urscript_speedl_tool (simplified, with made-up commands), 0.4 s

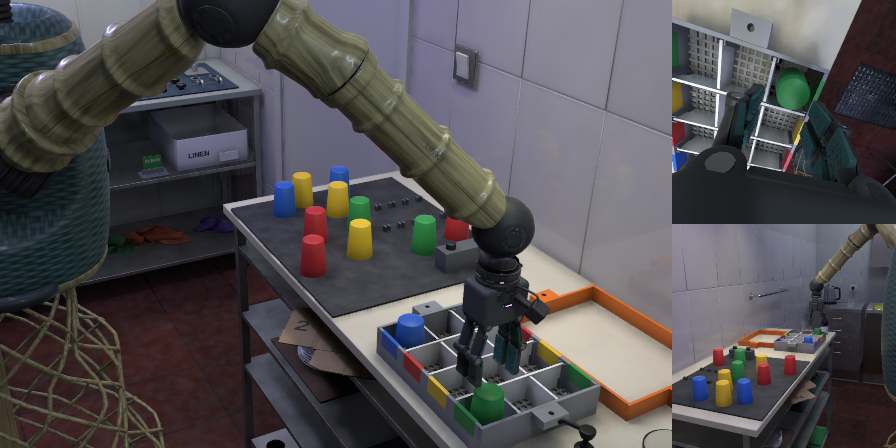R 238 723 1013, 0 100 0, -89 0 -46, 57. Base. Camera 841, 0 44 90, 100 -1 0

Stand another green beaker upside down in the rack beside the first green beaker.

speedl(in_tool([-0.198, -0.089, -0.015, 0.00, 0.00, 0.00]), a=5)
rq_move(103)
set_base([0.000, 0.000, 0.000])
